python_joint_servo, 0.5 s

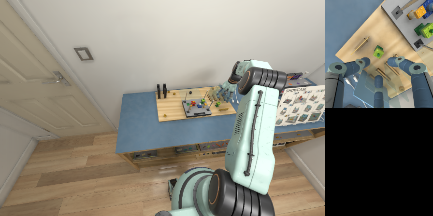R joints 32 59 56 2 62 -50, 565 -351 130, 0 0 -100, 96 29 0, 40, tips 0 -28 146, 24 14 147, -25 14 147. Torso joints 321. Base. Head -7 53. Camera 41 200 764, 60 -8 -80, -13 -99 0
arm.servo_j([0.553, 1.025, 0.977, 0.038, 1.085, -0.868])
arm.gripper.move(0.040)
arm.move_thumb(0.000, -0.028, 0.146)
arm.move_index(0.024, 0.014, 0.147)
arm.move_middle(-0.025, 0.014, 0.147)
torso.move(0.321)
base.move(0.000, 0.000, 0.000)
head.move(-0.130, 0.925)

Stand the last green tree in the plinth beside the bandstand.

arm.servo_j([0.549, 1.111, 0.966, 0.039, 1.013, -0.844])
